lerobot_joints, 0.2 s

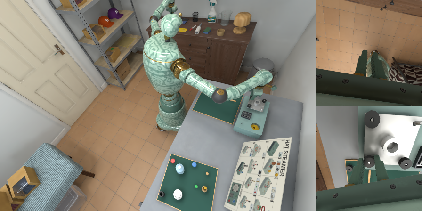R joints 79 73 -68 79 -134 115 1, 470 -533 106, 0 0 -100, -55 -83 0, 23. L joints 75 84 -41 70 142 -153 -95, 364 659 233, -1 0 -100, 62 -78 -1, 11. Torso joints 328. Base. Camera -218 -971 1072, 4 58 -81, 92 -33 -19
{"right_j1.pos": 78.8, "right_j2.pos": 72.7, "right_j3.pos": -67.6, "right_j4.pos": 79.3, "right_j5.pos": -134.1, "right_j6.pos": 114.8, "right_j7.pos": 0.9, "right_grip.pos": 21, "left_j1.pos": 75.2, "left_j2.pos": 83.9, "left_j3.pos": -40.9, "left_j4.pos": 69.7, "left_j5.pos": 141.8, "left_j6.pos": -153.3, "left_j7.pos": -95.0, "left_grip.pos": 10, "t1.pos": 328.1, "forward.pos": 0.0, "left.pos": 0.0, "turn_left.pos": 0.0}

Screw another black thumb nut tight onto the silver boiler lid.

{"right_j1.pos": 76.3, "right_j2.pos": 72.3, "right_j3.pos": -64.2, "right_j4.pos": 79.0, "right_j5.pos": -136.0, "right_j6.pos": 116.1, "right_j7.pos": 27.2, "right_grip.pos": 14, "left_j1.pos": 75.3, "left_j2.pos": 83.9, "left_j3.pos": -40.9, "left_j4.pos": 69.8, "left_j5.pos": 141.9, "left_j6.pos": -153.4, "left_j7.pos": -94.9, "left_grip.pos": 10, "t1.pos": 328.0, "forward.pos": -0.1, "left.pos": 0.0, "turn_left.pos": 0.0}
